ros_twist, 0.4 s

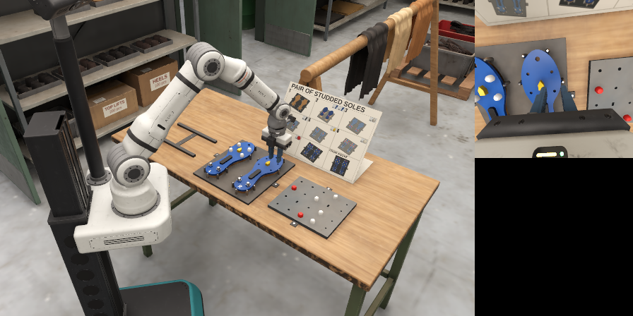R 596 189 70, 0 1 -100, 64 -77 0, 27. Base. Camera 228 -1059 1022, 14 79 -59, 99 -17 0

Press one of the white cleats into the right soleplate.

twist: {linear: {x: 0.146, y: -0.247, z: -0.006}, angular: {x: 0.00, y: 0.00, z: 0.00}}
gripper: {position: 0.027}
cmd_vel: {linear: {x: 0.000, y: 0.000}, angular: {z: 0.000}}
